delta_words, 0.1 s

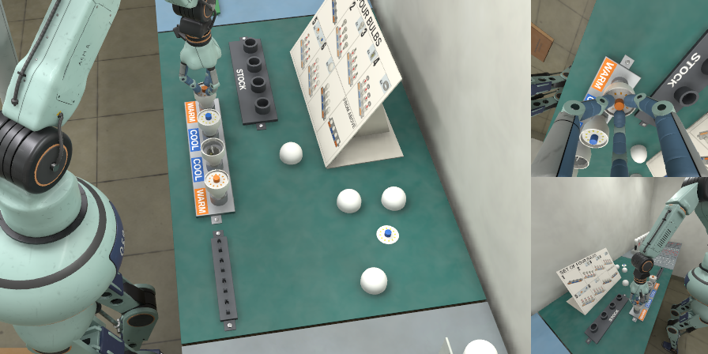R -174 1170 1211, 0 100 0, 99 0 17, 17, tips 0 -17 147, 14 8 146, -14 8 146. Base. Camera 1265, -2 78 62, 100 2 0

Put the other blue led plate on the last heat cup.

R up 1 open 2t500499500i500500500m500500500
